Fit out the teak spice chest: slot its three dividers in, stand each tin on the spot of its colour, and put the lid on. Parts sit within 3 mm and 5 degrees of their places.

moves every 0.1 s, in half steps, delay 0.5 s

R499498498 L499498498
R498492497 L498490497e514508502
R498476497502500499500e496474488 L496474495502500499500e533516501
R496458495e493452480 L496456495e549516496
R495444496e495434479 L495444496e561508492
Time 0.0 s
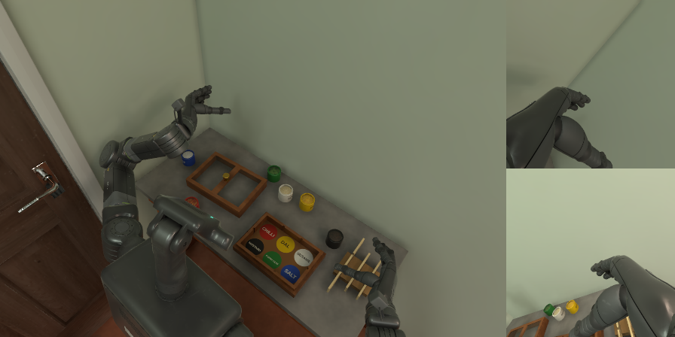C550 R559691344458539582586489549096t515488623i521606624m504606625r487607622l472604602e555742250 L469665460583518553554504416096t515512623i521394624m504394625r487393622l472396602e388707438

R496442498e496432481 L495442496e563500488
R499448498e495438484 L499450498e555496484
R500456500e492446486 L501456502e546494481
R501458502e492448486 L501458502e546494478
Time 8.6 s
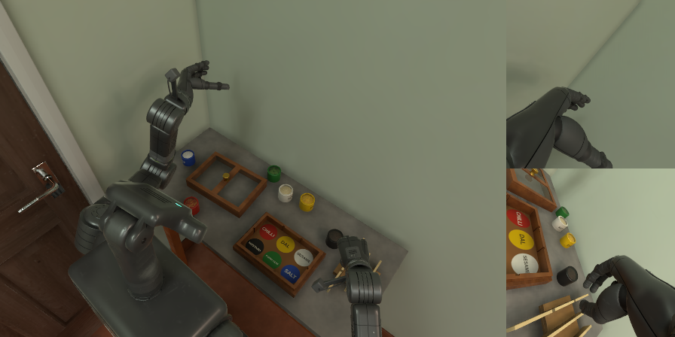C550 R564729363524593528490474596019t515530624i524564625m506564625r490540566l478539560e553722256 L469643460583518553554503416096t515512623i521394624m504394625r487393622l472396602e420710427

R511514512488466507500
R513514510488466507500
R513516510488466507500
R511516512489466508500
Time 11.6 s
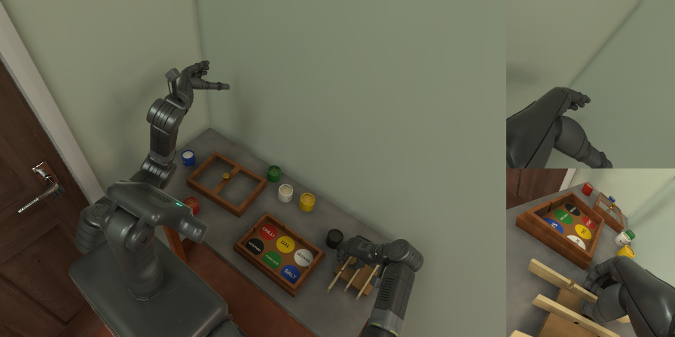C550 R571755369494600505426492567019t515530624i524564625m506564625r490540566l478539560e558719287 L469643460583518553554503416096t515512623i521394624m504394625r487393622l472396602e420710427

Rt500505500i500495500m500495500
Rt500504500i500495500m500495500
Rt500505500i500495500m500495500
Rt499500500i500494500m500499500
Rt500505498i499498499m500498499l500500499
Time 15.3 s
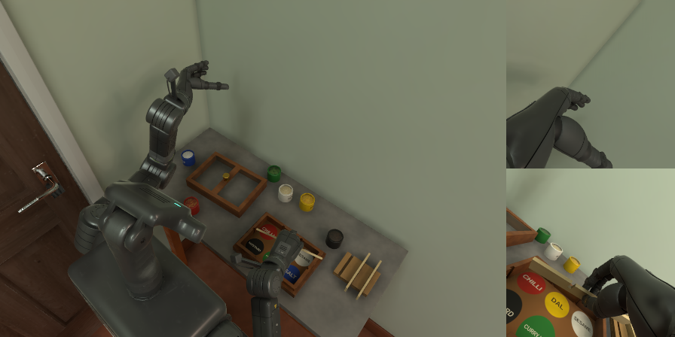C550 R522740379529585544543448574001t515539624i524555625m506555625r490543556l478542551e504756275 L468643460583518553554503416096t515512623i521394624m504394625r487393622l472396602e420710427

R500502497
hold
R502500499
hold
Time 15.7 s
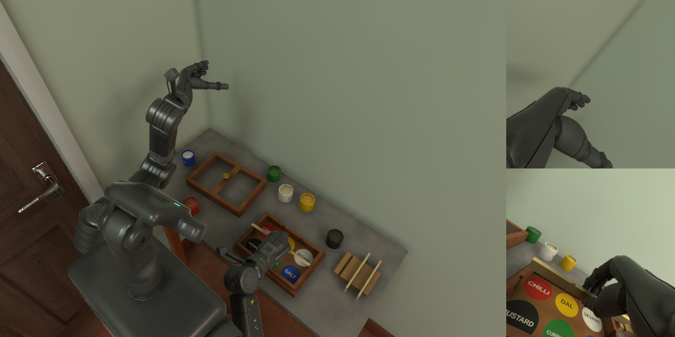C550 R516743380536582543555443562001t515539624i524555625m506555625r490543556l478542551e499757277 L468643460583518553554503416096t515512623i521394624m504394625r487393622l472396602e420710427

R502502499e510498500
R503508498498500501500e519498498
R504512499e522496499
R504510499497498500500e522496499
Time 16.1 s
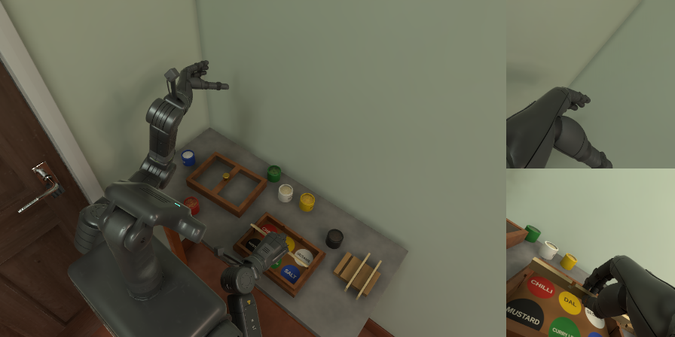C550 R515744380537582543556443560001t515539624i524555625m506555625r490543556l478542551e499757276 L468643460583518553554503416096t515512623i521394624m504394625r487393622l472396602e420710427

R502510499e519496498
R502510499e513498498
R502508499
R500504497
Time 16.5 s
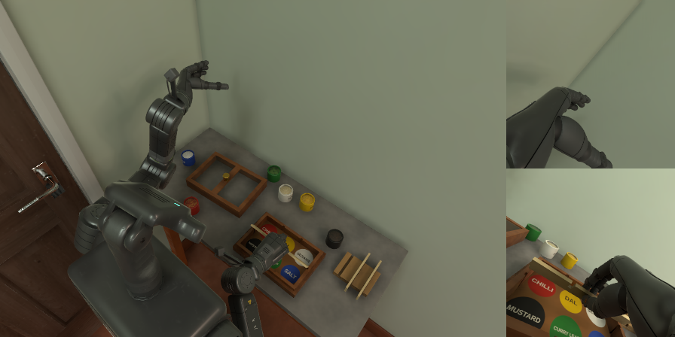C550 R516746380537583543556444561001t515539624i524555625m506555625r490543556l478542551e501757276 L468643460583518553554503416096t515512623i521394624m504394625r487393622l472396602e420710427

R499502496498500501500
R502500499490500507500
R505498504480500517500e514498542
R508498507474500522500e529492563
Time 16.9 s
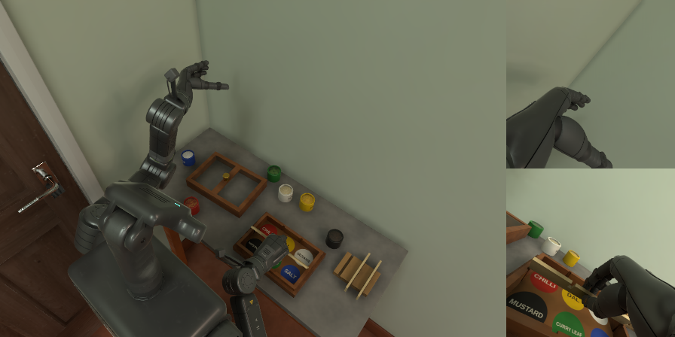C550 R516748380537583542555444562001t515539624i524555625m506555625r490543556l478542551e505756276 L468643460583518553554503416096t515512623i521394624m504394625r487393622l472396602e420710427

R508498507471500524500e526490568
R508500507469500525500e510490567
R508502507469500525500i497488495e500490564
R508506507472500523500
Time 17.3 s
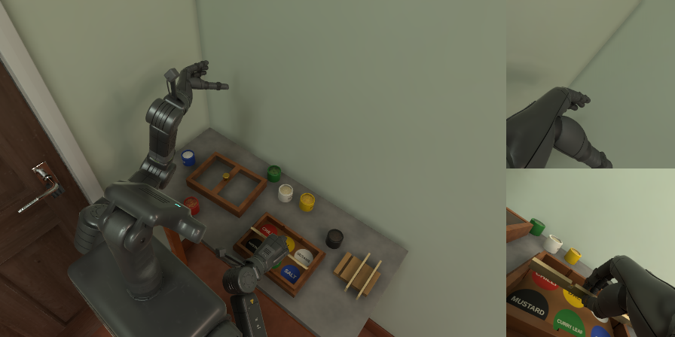C550 R516749380534586539557449564001t515539624i524555625m506555625r490543556l478542551e505756276 L468643460583518553554503416096t515512623i521394624m504394625r487393622l472396602e420710427

R506508505477500519500
R505508504482500516500
R506508501
R502510499
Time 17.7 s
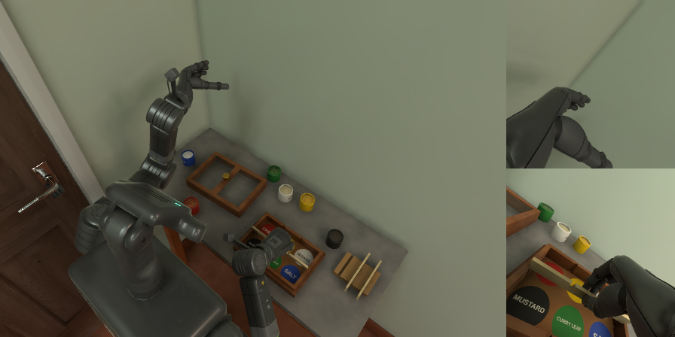C550 R517749381518596520564473572001t515539624i524555625m506555625r490543556l478542551e509754289 L468643460583518553554503416096t515512623i521394624m504394625r487393622l472396602e420710427

R500510497
R500510497
R502510496
R502512496
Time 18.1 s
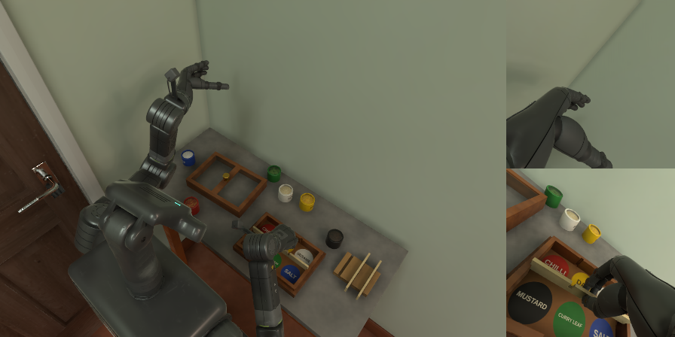C550 R517751382505600505566493575001t515539624i523555625m506555625r490543556l478542551e509753299 L468643460583518553554503416096t515512623i521394624m504394625r487393622l472396602e420710427

R502512496
R500512497
R500508497
hold
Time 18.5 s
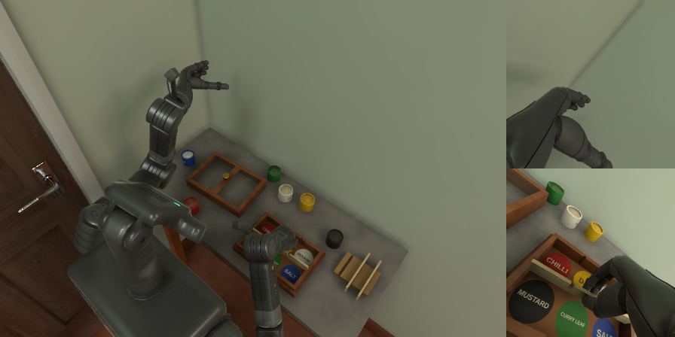C550 R517753382505600505566493575001t515539624i523555625m506555625r490543556l478542551e508753298 L468643460583518553554503416096t515512623i521394624m504394625r487393622l472396602e420710427

hold
R502504499t502517494i498490496m500491496
Rt501508497i499495498m500496498
R500502497t500499500i500501500m500501500
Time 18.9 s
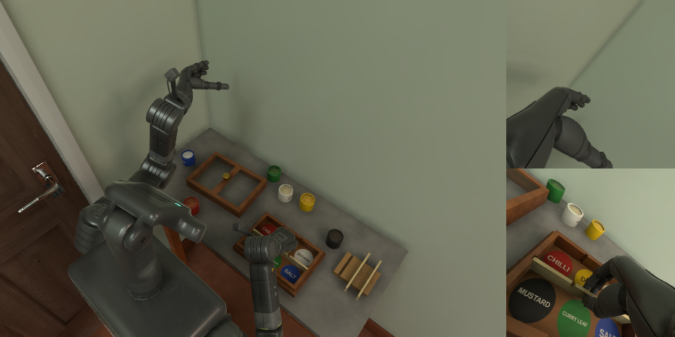C550 R518755382505600505566493575000t515539624i523555625m506555625r490543556l478542551e508753297 L468643460583518553554503416096t515512623i521394624m504394625r487393622l472396602e420710427

R500498497
R505478496500496500500t500499500i500502500m500502500
R514458492501492502500t500498500i500502500m500502500e525490514
R531456485504480499500t500496500i500504500m500504500e563484491
R547468475508470497500t500492500i500506500m500506500r500500503l501498502e582482456
R556482471509464496500t500494500r500499504l500499503
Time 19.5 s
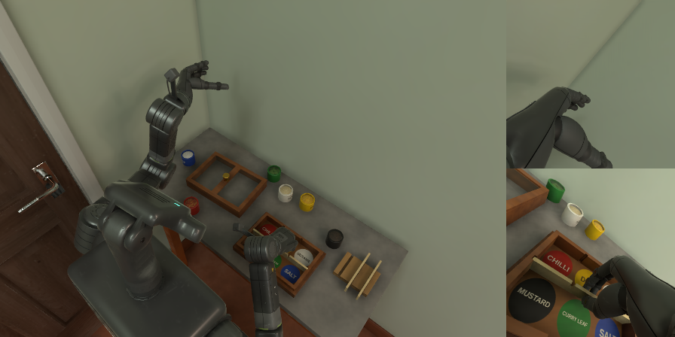C550 R518755382505600505566493575003t515538624i523556625m506556625r490543556l478542551e508753297 L468643460583518553554503416096t515512623i521394624m504394625r487393622l472396602e420710427

R555488469511462494500i501504500r500498507l501498506
R553494471511460492500
R553496471511462492500m500501500r500500503l500500503
R556498471508462491500r500500502l500500502
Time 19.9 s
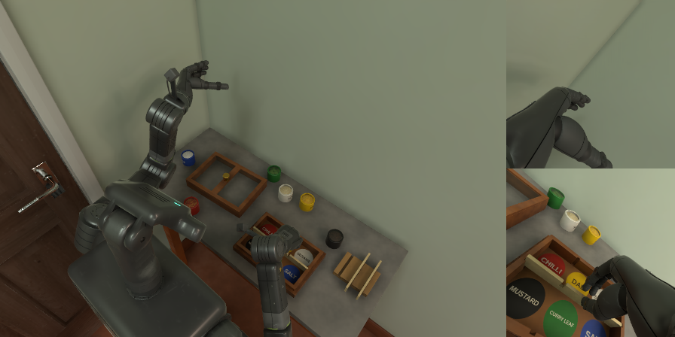C550 R522749380505600507559491581010t515535624i523559625m506559625r490543556l478542551e514752297 L468643460583518553554503416096t515512623i521394624m504394625r487393622l472396602e420710427

R556498471506462491500r500500502l500500502
R557498470504462489500r500499503
R556498471502462489500r500499501
R557496473498462491500r500499501
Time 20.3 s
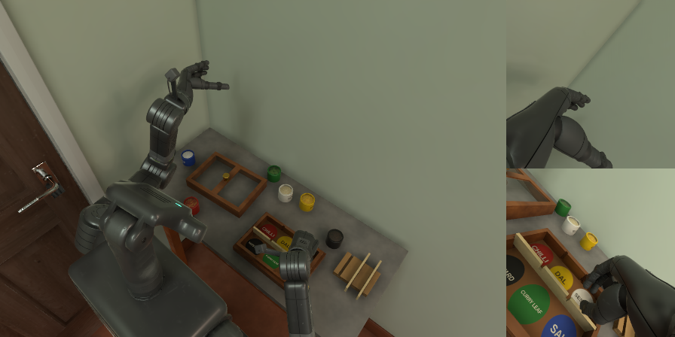C550 R533747375507599515534483593019t515530624i524564625m506563625r490541563l479539557e527748283 L469643460583518553554503416096t515512623i521394624m504394625r487393622l472396602e420710427

R557496473495460494500
R557496473492460496500
R557496473490462497500
R555496474490462500500
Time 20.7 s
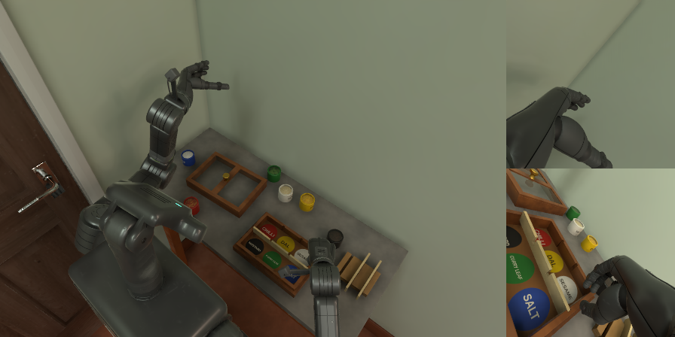C550 R545747369509597521507478597019t515530624i524564625m506564625r490541566l478539559e538741268 L469643460583518553554503416096t515512623i521394624m504394625r487393622l472396602e420710427

R554498475488462501500
R555496477488460504500
R557496475488462504500
R555498477489462506500
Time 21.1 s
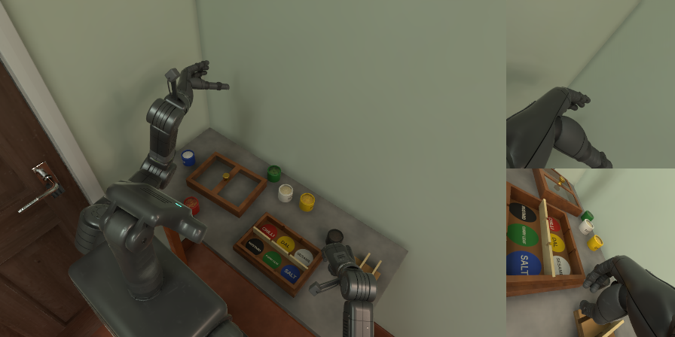C550 R557746364508598520478483596019t515530624i524564625m506564625r490540566l478540559e548730260 L469643460583518553554503416096t515512623i521394624m504394625r487393622l472396602e420710427

R552498476490464507500
R546498478492466506500
R538500481495470504500
R532504483497476502500
